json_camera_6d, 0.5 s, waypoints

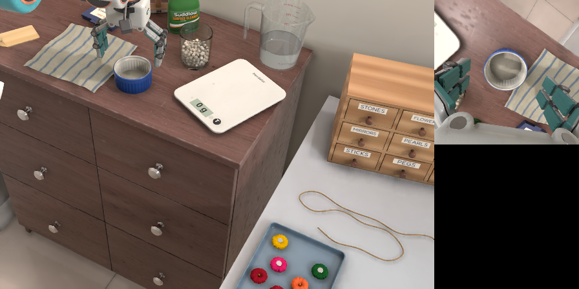R -196 -201 1317, -6 68 73, -98 -17 8, 120. Camera 1784, 6 -68 -74
{"arm": {"position": [-0.196, -0.201, 1.317], "rotation": [-0.174, 0.717, -0.675, -0.983, -0.168, 0.076], "gripper": 0.120}}

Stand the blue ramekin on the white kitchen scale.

{"arm": {"position": [-0.195, -0.168, 1.354], "rotation": [-0.175, 0.722, -0.670, -0.983, -0.166, 0.078], "gripper": 0.120}}
